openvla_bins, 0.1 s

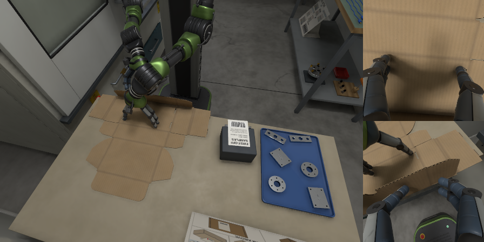R -225 -154 872, -25 92 29, -85 -35 40, 59, tips 0 -38 146, 12 38 147, -12 38 147. L -184 -2 814, 1 74 68, -97 -15 18, 126, tips 0 76 145, 12 -74 147, -12 -76 146. Base. Camera 1472, -4 -58 -82

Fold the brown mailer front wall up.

127 134 127 132 121 128 127 128 128 128 128 128 128 128 128 128 128 128 128 128 128 128 240 128 125 128 128 130 129 128 127 128 128 128 128
